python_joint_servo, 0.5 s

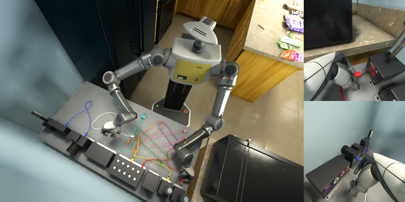R joints 23 61 -37 114 21 -101 139, 598 -485 163, 38 1 -93, 0 -100 -1, 10, tips 17 32 122, 18 70 123, 7 46 80, -11 43 71. L joints 42 11 -46 67 3 -83 138, 767 90 45, 43 -33 -84, -25 -94 24, 0, tips 18 -42 122, 19 -64 122, 7 -48 68, -11 -47 60. Torso joints 826. Base. Camera 821 -169 1229, -47 -6 -88, -19 98 4
right.servo_j([0.398, 1.067, -0.650, 1.988, 0.368, -1.770, 2.421])
right.gripper.move(0.010)
right.move_thumb(0.017, 0.032, 0.122)
right.move_index(0.018, 0.070, 0.123)
right.move_middle(0.007, 0.046, 0.080)
right.move_ring(-0.011, 0.043, 0.071)
left.servo_j([0.741, 0.187, -0.806, 1.177, 0.047, -1.442, 2.411])
left.gripper.move(0.000)
left.move_thumb(0.018, -0.042, 0.122)
left.move_index(0.019, -0.064, 0.122)
left.move_middle(0.007, -0.048, 0.068)
left.move_ring(-0.011, -0.047, 0.060)
torso.move(0.826)
base.move(0.000, 0.000, 0.000)

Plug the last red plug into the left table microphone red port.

right.move_thumb(0.016, 0.031, 0.123)
right.move_middle(0.007, 0.047, 0.080)
left.servo_j([0.792, 0.166, -0.795, 1.106, 0.103, -1.452, 2.357])
left.move_thumb(0.022, -0.077, 0.099)
left.move_index(0.028, -0.027, 0.094)
left.move_ring(-0.011, -0.046, 0.061)
